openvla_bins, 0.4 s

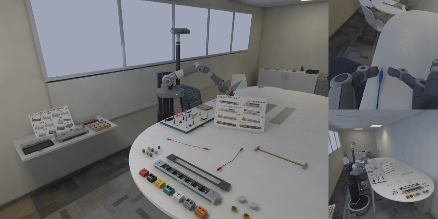R 842 -242 2721, 56 41 72, 77 6 -64, 20, tips 0 -23 158, 30 125 157, 0 21 160, -30 124 157. Base. Camera 798, -2 -94 -35

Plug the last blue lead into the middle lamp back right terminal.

128 156 132 119 146 121 34 128 128 128 128 128 128 128 128 128 128 128 128 128 128 128
